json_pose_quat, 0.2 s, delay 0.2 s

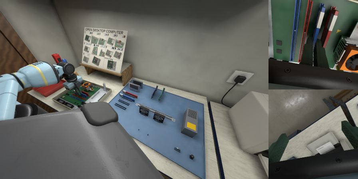R 331 -375 400, 0 0 -100, 0 100 0, 110. L 193 711 39, 0 0 -100, 91 40 0, 4. Base. Head 49 41. Camera 179 62 509, 49 57 -66, 75 -66 0
{"right": {"position": [0.331, -0.375, 0.400], "rotation": [0.001, 0.000, 1.000, 0.001], "gripper": 0.110}, "left": {"position": [0.193, 0.711, 0.039], "rotation": [0.001, 0.546, 0.838, 0.002], "gripper": 0.004}, "base": [0.000, 0.000, 0.000], "head": [0.851, 0.721]}

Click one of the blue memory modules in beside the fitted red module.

{"right": {"position": [0.331, -0.374, 0.400]}, "left": {"position": [0.193, 0.710, 0.042], "rotation": [0.002, 0.546, 0.838, 0.001], "gripper": 0.000}, "head": [0.850, 0.721]}
